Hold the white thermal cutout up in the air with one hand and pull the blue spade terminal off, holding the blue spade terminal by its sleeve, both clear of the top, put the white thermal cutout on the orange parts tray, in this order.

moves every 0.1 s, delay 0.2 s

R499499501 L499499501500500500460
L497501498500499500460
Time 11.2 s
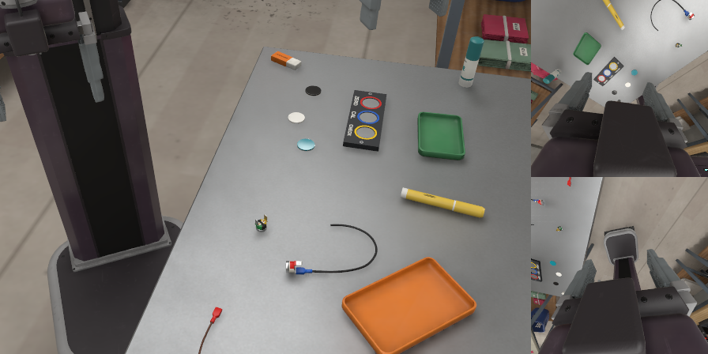C543 R441599383500600501407500464094e407491417 L547596427500600500407500464094e506489455

L494503495500496500460
L490508489500493500482
R498500500 L486514483500489500500
L482519478500485500500
L479521474500483499500
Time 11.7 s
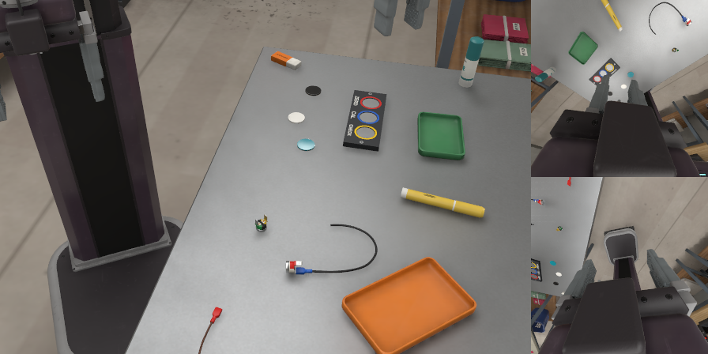C543 R441599383499600501407500464094e407491417 L543600423500600500411500454036e506491451

L478522473499483499500
L478523473499482500500
L478523473499482500500
L478524472500482500500
L478523471499482500500
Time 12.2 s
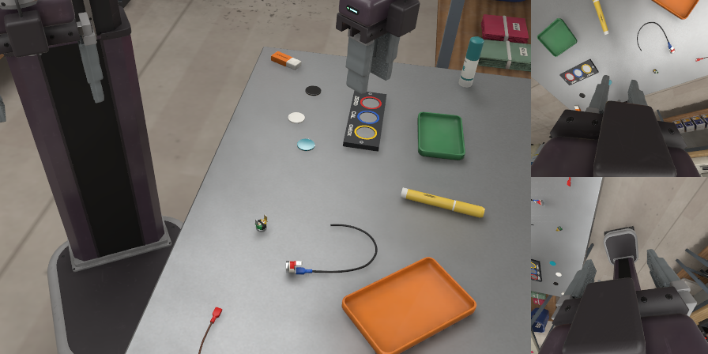C543 R441599383499600501407500464094e407491417 L534612409500600500428500430036e505497441

L478523472499482500500
L478523472499482500500
L478523472499481500500
L478523472499481500500
L478523472499482499500
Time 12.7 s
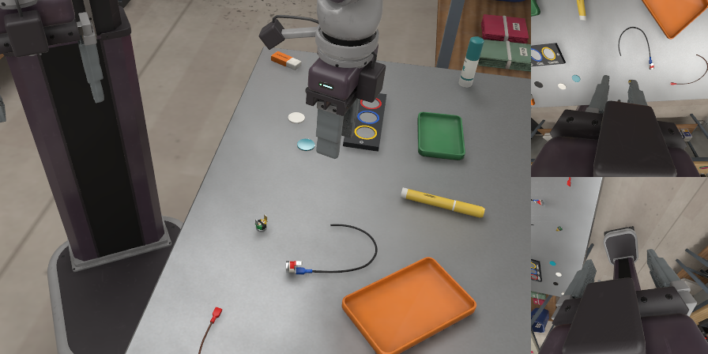C543 R441599383499600501407500464094e407491417 L521626392500600501459501409036e500511425

L478523472499483499500
L479524473499483500500
L482525477499485500500
R499499501 L487526483499488500500
L491526489499493500500
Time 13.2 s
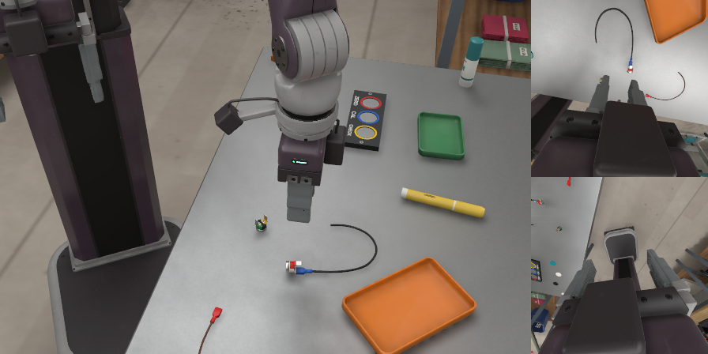C543 R440599383499600501407500464094e407491417 L511638379500600501487501401036e494523417

L495525495499496500500
L498520499
L500513500
L500507500
hold
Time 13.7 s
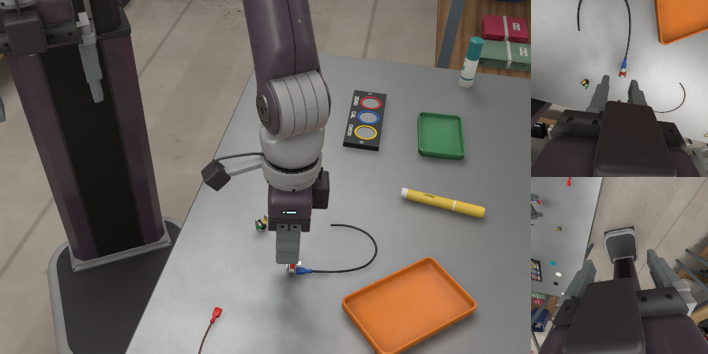C543 R440599383500600501407500464094e407491417 L508652374500600501497501400036e492538412

hold
hold
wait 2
L499498502
hold
L499498501
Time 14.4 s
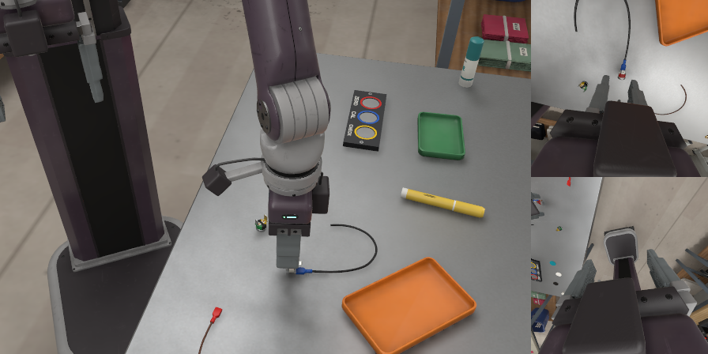C543 R440599383499600501407500464094e407491417 L508653374500600500497500400036e492539412

hold
hold
L499502500
L499506500
L499511499
L500514498
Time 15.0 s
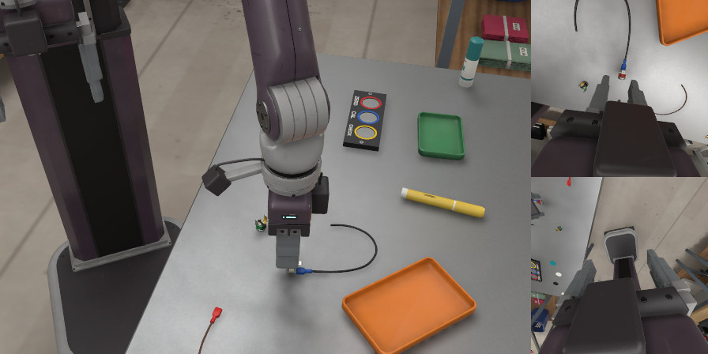C543 R440599383500600501407500464094e407491417 L508654374500600500497500400036e492540412

L500515499
L499513499
L499508500
L499504500
hold
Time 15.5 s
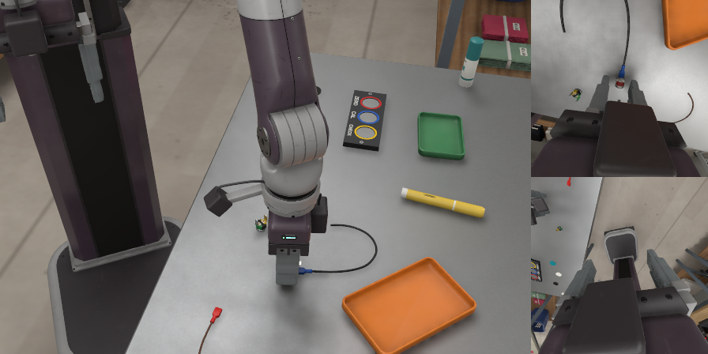C543 R440599383499600501407500464094e407491417 L508661373500600500497500400036e492547411

hold
L500499501
hold
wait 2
R499499501500500500460 L499499501500500500464
R499499501500500500460
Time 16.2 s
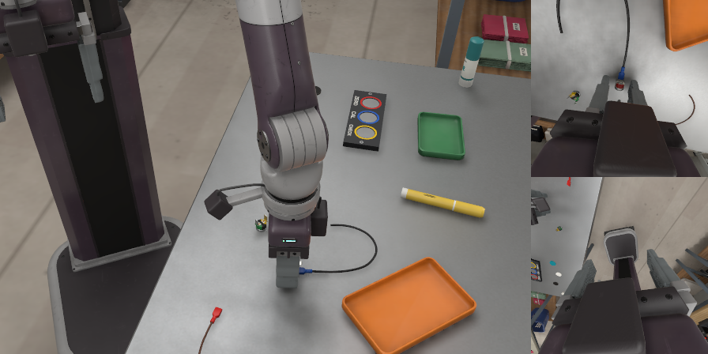C543 R440599383499600501407500464094e407491417 L508662373500600500497500400036e492548411

R499499501500500500460
R499499501500500500471
hold
hold
hold
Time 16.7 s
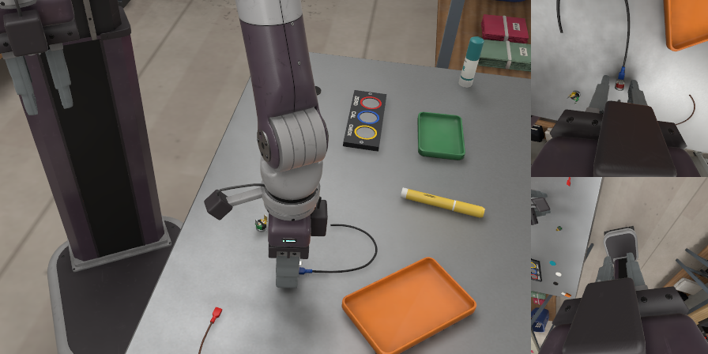C543 R440599383499600501407500464026e407491417 L508662373500600500497500400015e492548411

hold
L499496501
L499492501
L499484501
L499474501500501500500
L500463501499502501500
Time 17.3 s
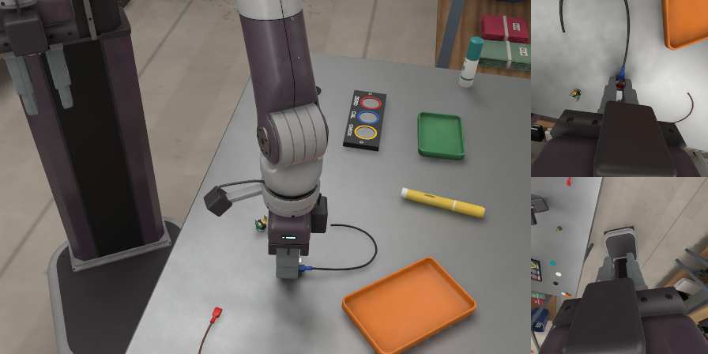C543 R440599383499600501407500464026e407491417 L508659373500600500497500400014e492545411

L500454502498505501500
R501500501500500498500 L501449503497508502500
R505500500500499497500 L502447504495512503500
R512501498500498494500 L502453504494515504500
R520502497500497490500 L502462504493516504500
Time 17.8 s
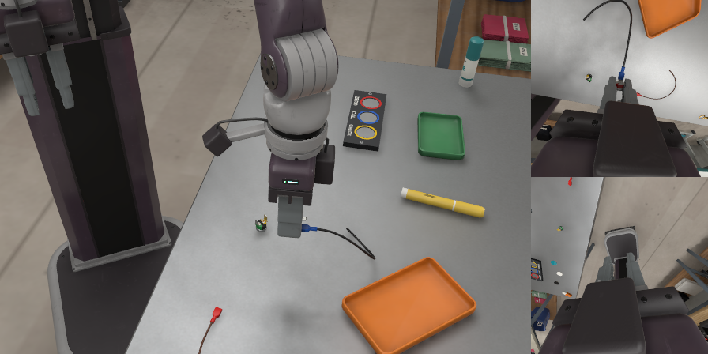C543 R441599383501600501407501464026e407491417 L509638374498600495488495401014e492527414

R526503496500497487500 L503474505492517503500
R531504494500496484500 L503485505491517502500
R533504494499496482500 L503493504491516502500
R533504494499496482500 L502496504491516502500
R533504494499496482500 L502497505490517501500
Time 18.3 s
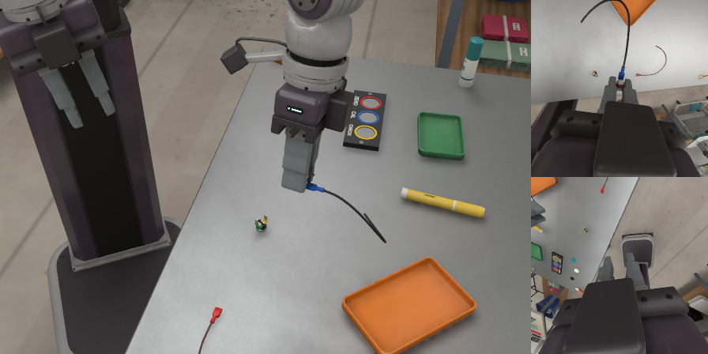C543 R456601381525597503413524458026e409495414 L511623376489597480457478413014e496511424

R534504494499496482500 L502497505489517500500
R534504494499496481500 L502497505489516500500
R534504494498496481500 L502497505489516499500
R534503494498497481500 L503498505489516499500
R534503495498497482500 L503498505489516499500e511503507
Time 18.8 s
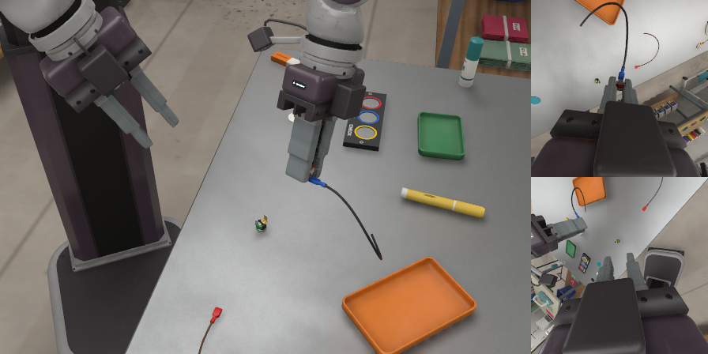C543 R475604378554584505428549451026e411507410 L513622378481592466433463435014e501511430

R534504495498497482500 L502497505488515498500
R534504494497497481500 L502497504488515497500
R534504494497497481500 L502497504488515497500
R533504495497497481500 L502498505488515497500
R532505496497498483500 L502498504488513496500
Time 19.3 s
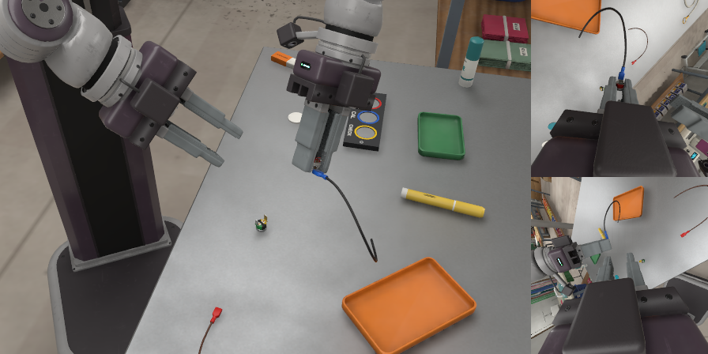C543 R495607374578563506450567446026e414524407 L515621380473584454417455466014e506513435

R530506497497499486500 L501497504488512496500
R527506499498499489500 L501497504490510497500
R522507502499500493500 L500498503493507498500
R516506502
R510504502 L498499501499501499500
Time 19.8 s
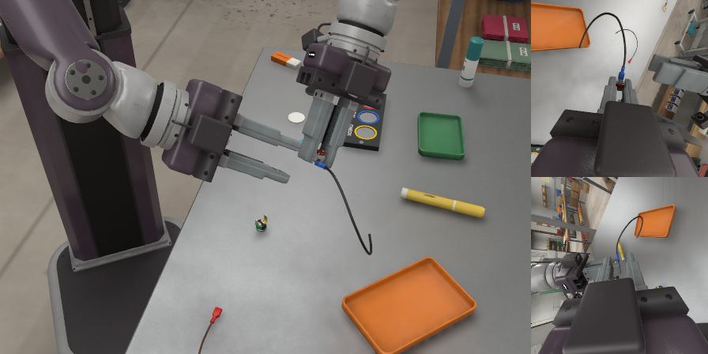C543 R511611373589545507467575442026e420541406 L516620382468577444410456492014e509516439

R504502502 L498499501
R501500500
R499499500
hold
hold
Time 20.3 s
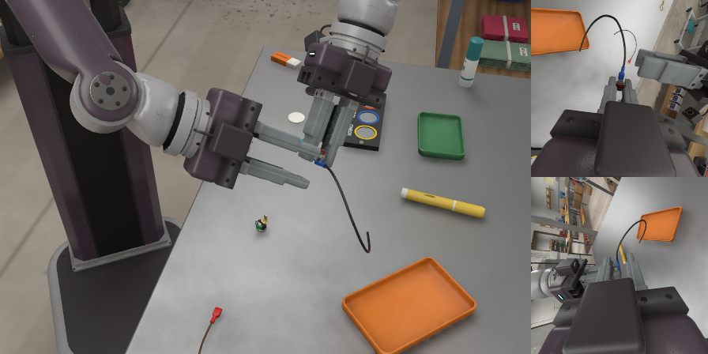C543 R514612373590544506468575442026e422544406 L516620382468576444410457493014e509516439

hold
hold
R497498502
L498499501
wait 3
R501500502
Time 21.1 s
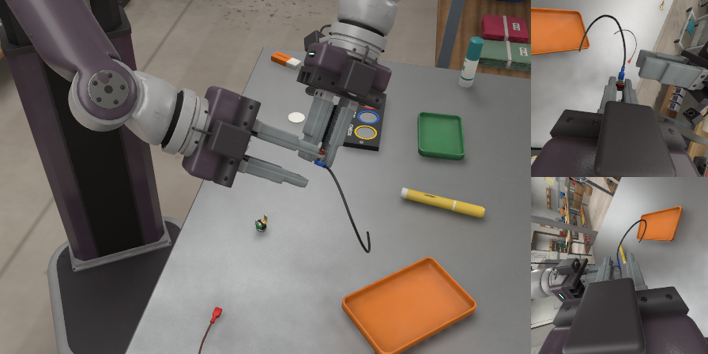C543 R514612374590544506467575442026e421543406 L516620382468576444410457493014e509516439

R503501504499499499500
R507502505
R510503506500499499500
R510504506
R508504505
R505503503
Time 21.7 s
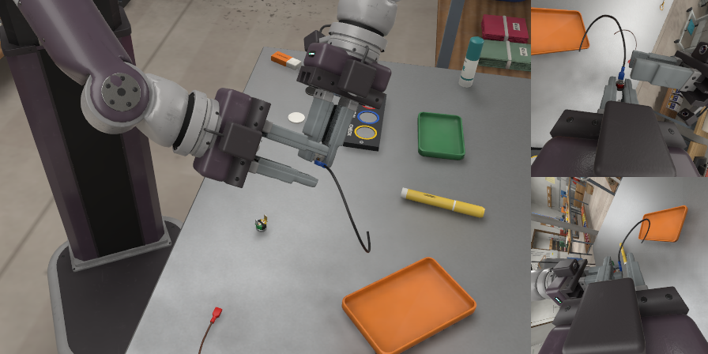C543 R518614376590543508469575441026e424547407 L516620382468576444410457493014e509516439

R503501502
hold
hold
hold
R499499500499500500474
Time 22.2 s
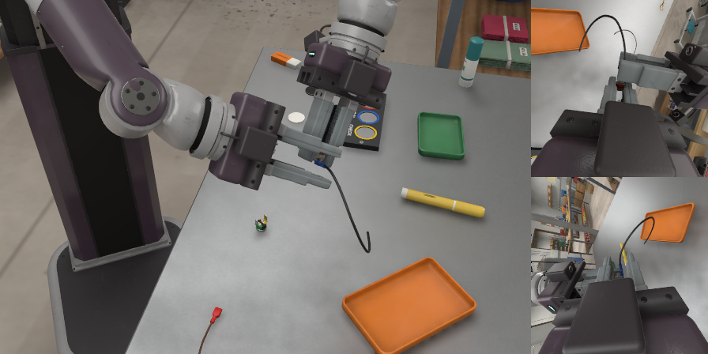C543 R520616377590543508469575441026e425549407 L516620382468576444410457493014e509516439

hold
R498499501
hold
R498498500
R499497499
R500496497
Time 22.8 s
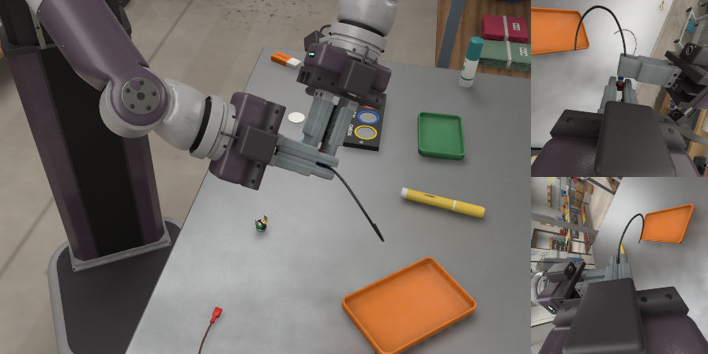C543 R520616377590543507469574441004e425549407 L516620382468576444410457493014e509516439

R500495495
R500495495
R500495495
R500494494
R500494494
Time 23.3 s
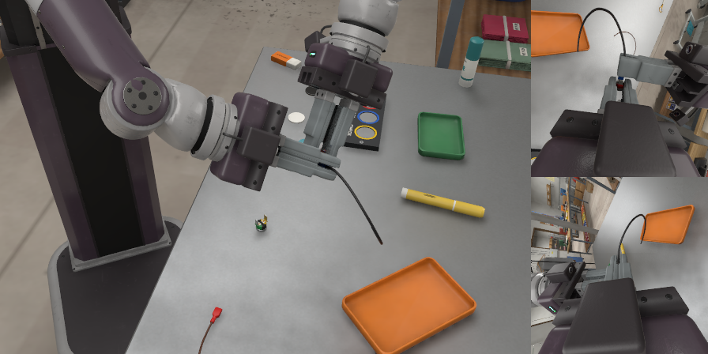C543 R521615376590544508469575441004e426549406 L516620381468576443410457493014e509516439

R500494493499501499500
R500494493
R500493493
R501493492
R501492492
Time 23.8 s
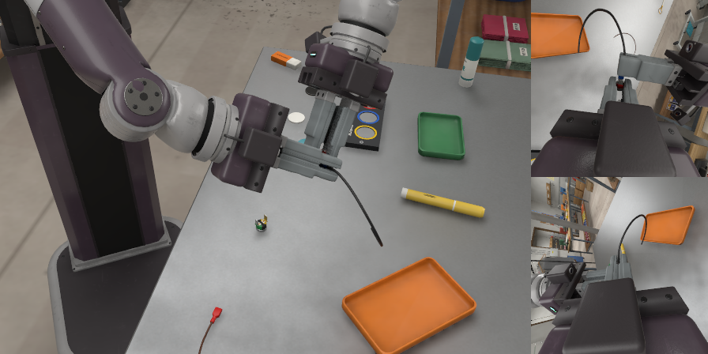C543 R521615375589544509469575441004e426549406 L516619381469576443410457493014e509516439

R501493492
R499497497
R499497498
R499497499 L498499500
R499498499
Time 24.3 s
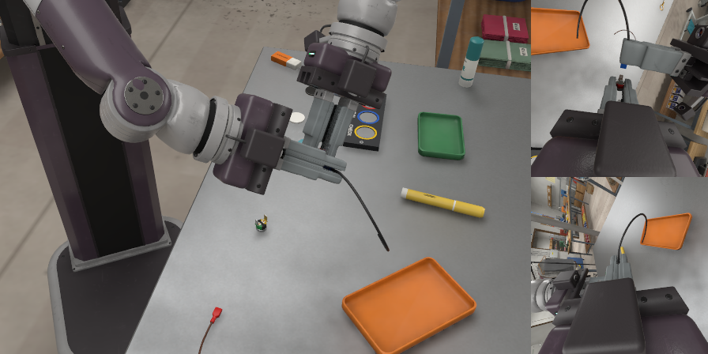C543 R522613372590543507469575441004e426549405 L516620382468576444410457493014e509516439

R499498500
hold
hold
hold
R495500501498499501500 L511501506501499499500
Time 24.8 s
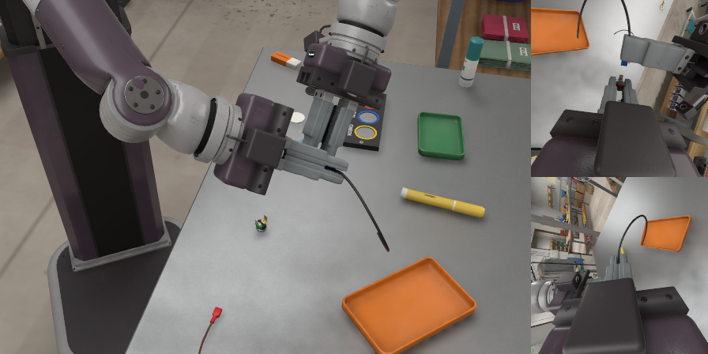C543 R522612371590543507469574441004e426549404 L516620382468576444410457493014e509516439

R491502501497498502500 L524504511503498498500
R488504503494497503500 L534508512506496497500
R486505505492496504500 L539512510508494495500
R486507508490495506500 L538515506509493494500
R487508512488493507500 L535516501510492492500
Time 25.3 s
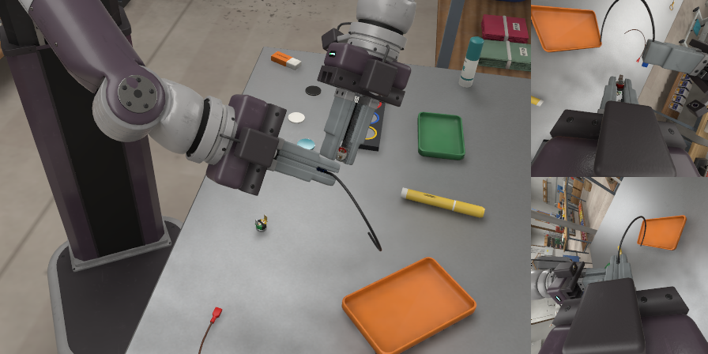C543 R519614372588547507469569435004e424547405 L527623386472580447409460486014e515519441

R488509515488492508500 L530517495510491491500
R490510516488492508500 L523518489510490491500
R493510517488492508500 L516518483510489491500
R495510519488492508500 L510518479509490491500
R497509521488492507500 L505518475508490490500
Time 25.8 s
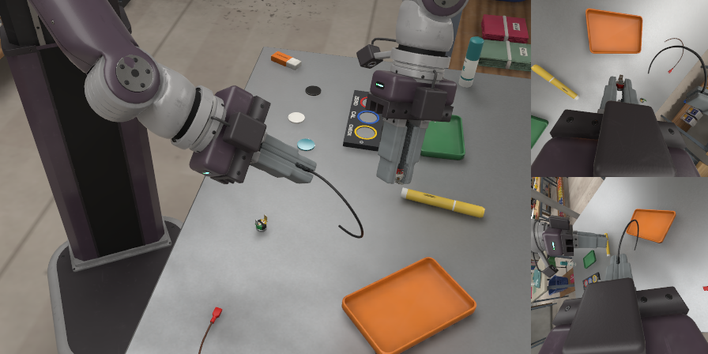C543 R513620379580559506471549418004e424542410 L544633384490591461409476466014e516527435

R499510522489491507500 L500518473508491490500
R500512520490491507500 L498518472506492492500
R502513517491493506500 L497519473505493493500
R503516513494494505500 L497518476503495495500
R502520508496496504500 L497516480501497496500
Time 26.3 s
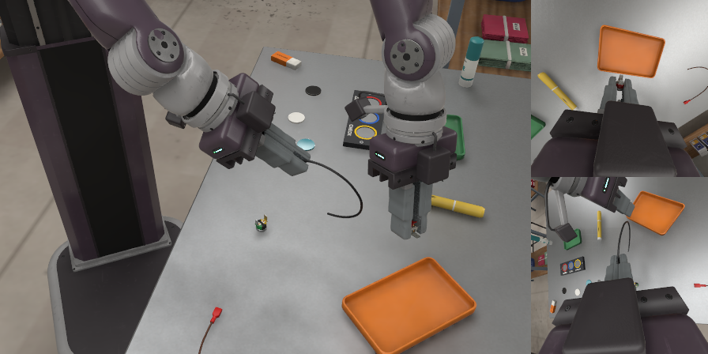C543 R513625388572569505479529407004e426541415 L546642372508596473413494451014e511536424

R502523501497498502500 L497512485
R501525496498499501500 L497508490500500499500
R500527494 L497503496
R500526492
R499523492
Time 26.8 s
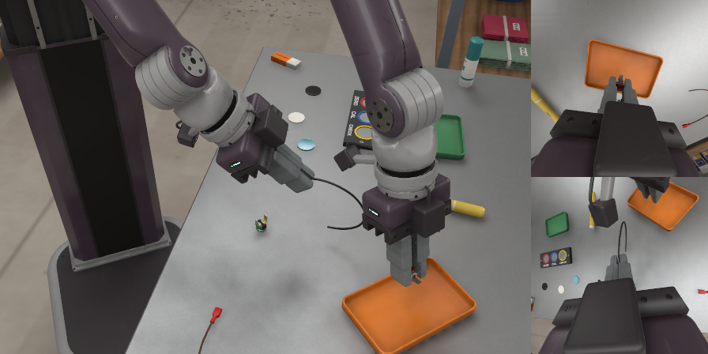C543 R515637391567574504484520403004e431549415 L546650362514596477416500446014e507550419

R498520493
R498515495
R498509496
hold
hold
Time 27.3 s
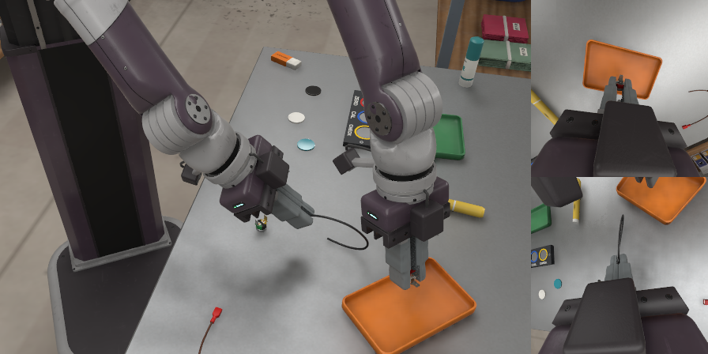C543 R515650387567574505484520403004e432562413 L546651362514596477416500446014e507550419

hold
R499502501 L499502500
R499505501 L499506500
R498509501500500499500 L499511500
R498511501 L499515500
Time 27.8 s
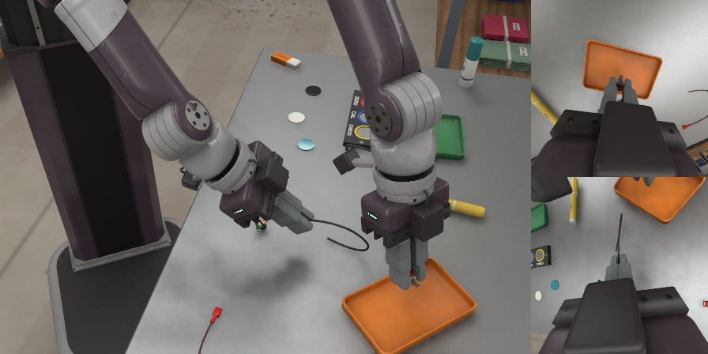C543 R515651386567574504484520403004e431563412 L546651362514596477416500446014e507551419

R499511501 L498515500
R499510501 L498513501
R498506501 L499508501
R498503501 L499504501
hold
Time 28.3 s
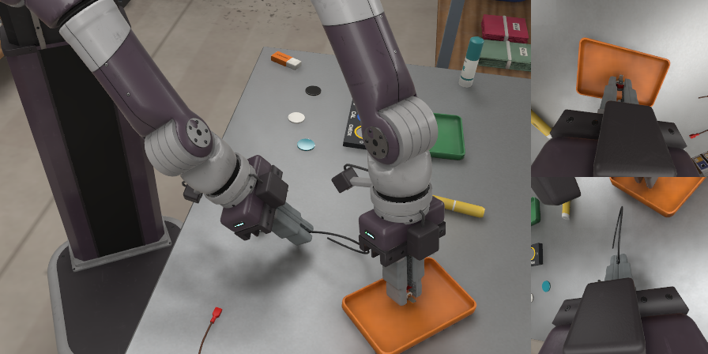C543 R515657386567574504484520403004e431570413 L546659361514596478416500446014e506560419

hold
hold
R498499501500500500520 L498500501500500500514
hold
R499499500
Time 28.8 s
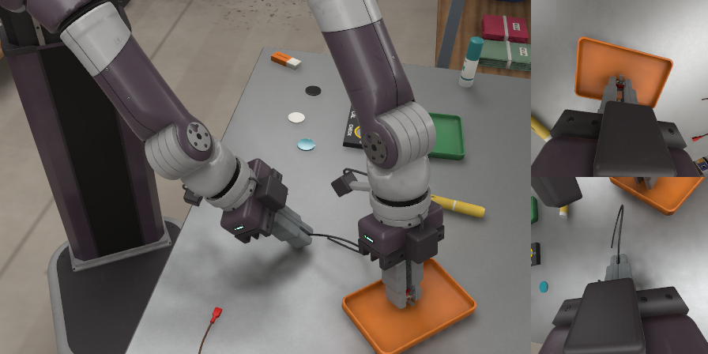C543 R515658386567574504484520403024e431571413 L546660361514596477416500446027e506562420

hold
R497497501 L498498502
R494494501 L497494503
R491487500 L497484504
R488477500 L496472505
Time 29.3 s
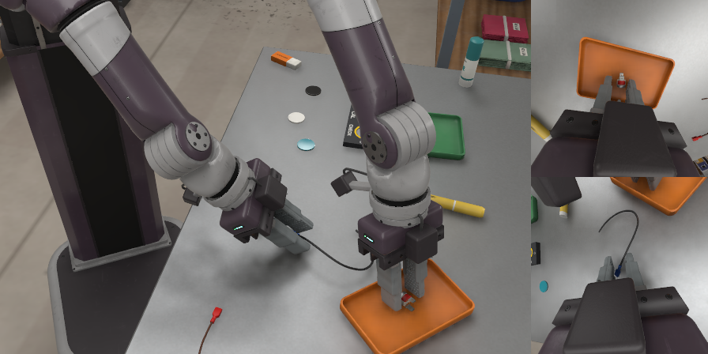C543 R515658386567574504484520403024e431571413 L546660361514596477416500446028e506561419

R486468500 L496463505
R486463501 L496459505
R489467501e496464498 L496463504e500478501
R493476501 L498472503
R496486500 L498484502
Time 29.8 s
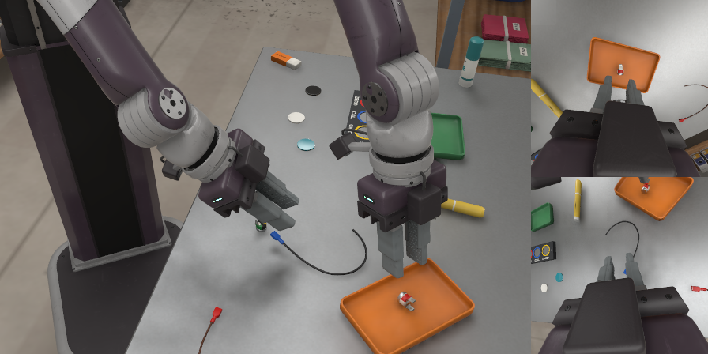C543 R509644386568573504484520403024e427557413 L544644363515596477416500446028e506543419

R498493500 L499493501
hold
hold
hold
hold
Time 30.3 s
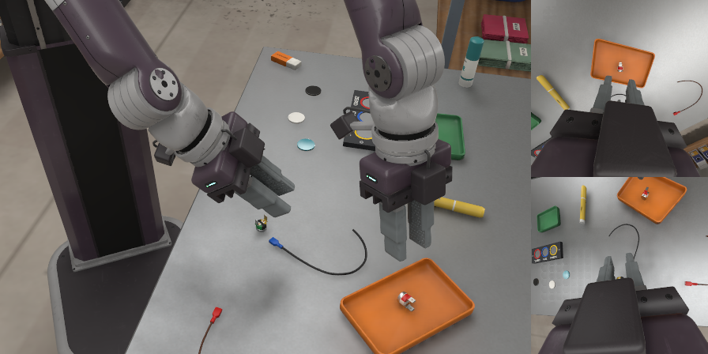C543 R508639386568574504484520403024e426549413 L544639364514596477416500446028e505538421

hold
hold
hold
hold
hold
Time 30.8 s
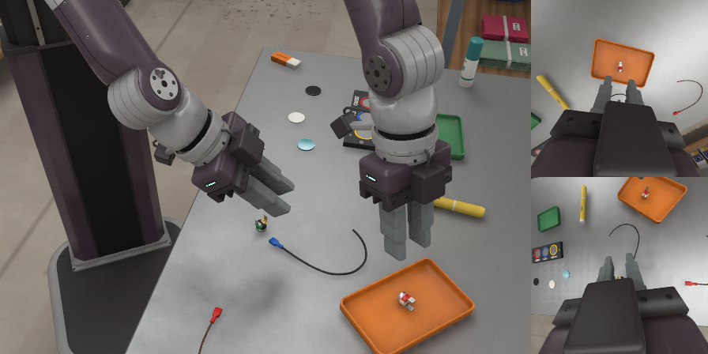C543 R508639386567574504484520403024e426549413 L544638364514596477416500446028e505537421

hold
hold
hold
hold
hold
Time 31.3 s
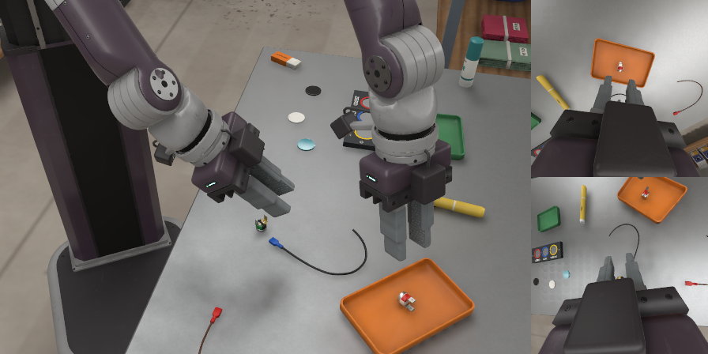C543 R508639386567574504484520403024e426549413 L544638364514596477416500446028e505538421

done
